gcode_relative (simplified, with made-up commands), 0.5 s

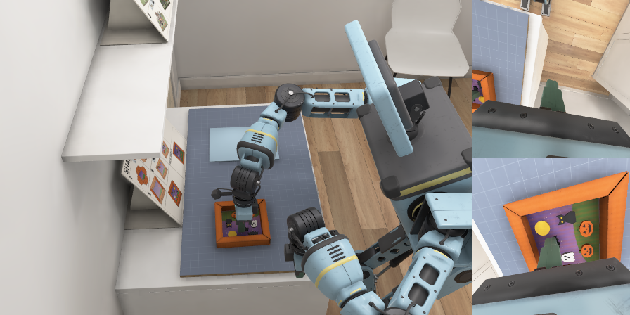R 562 18 34, 7 8 -99, 4 -100 -8, 0. L 412 255 134, 0 0 -100, 0 100 0, 0. Base. Camera 580 979 1279, -1 -72 -70, -100 3 -2

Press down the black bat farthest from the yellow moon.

T1 G91 G1 X-29.3 Y17.8 Z-7.3
